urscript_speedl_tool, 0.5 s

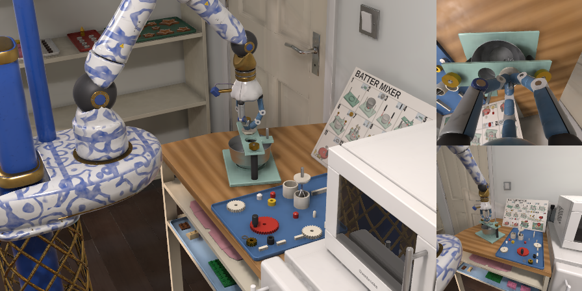R 55 819 1737, 3 100 2, 44 -3 90, 2, tips 0 -6 146, 8 5 146, -10 6 146. Base. Camera 1753, -2 45 89, 100 4 0

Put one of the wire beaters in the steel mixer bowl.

speedl(in_tool([0.000, 0.000, 0.010, 0.00, 0.00, 0.00]), a=5)
rq_move(255)
set_thumb([0.002, -0.020, 0.011])
set_index([0.036, 0.013, 0.020])
set_middle([-0.038, 0.016, 0.023])
set_base([0.000, 0.000, 0.000])
